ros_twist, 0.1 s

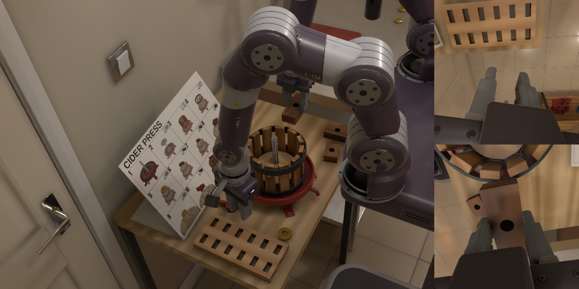R 372 -128 234, 0 0 -100, 100 0 0, 41. L 328 279 254, 0 0 -100, -97 26 0, 28. Base. Camera -87 859 1219, 43 -55 -72, -85 -51 -12

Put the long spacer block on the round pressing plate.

right_twist: {linear: {x: 0.015, y: 0.241, z: 0.081}, angular: {x: 0.00, y: 0.00, z: 0.00}}
right_gripper: {position: 0.031}
left_twist: {linear: {x: 0.001, y: 0.004, z: -0.001}, angular: {x: 0.00, y: 0.00, z: 0.00}}
left_gripper: {position: 0.028}
cmd_vel: {linear: {x: 0.000, y: 0.000}, angular: {z: 0.00}}
